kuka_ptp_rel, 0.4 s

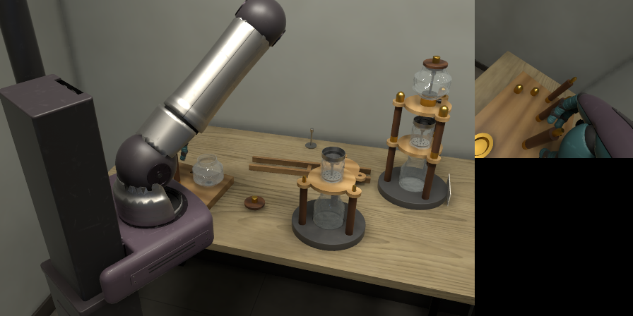R joints 8 52 52 113 -5 23 -77, 330 317 137, 0 0 -100, -35 94 0, 38, tips 15 20 125, 24 73 126, 6 73 125, -10 40 67, -21 39 60. Torso joints 672. Base. Camera -327 -701 848, 56 64 -52, 74 -68 -3

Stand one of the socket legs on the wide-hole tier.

GRIP(17.2)
SET_thumb({thumb_x -0.1, thumb_y 12.3, thumb_z -0.1})
SET_index({index_x 0.0, index_y -12.9, index_z 0.0})
SET_middle({middle_x 0.0, middle_y -12.2, middle_z -0.1})
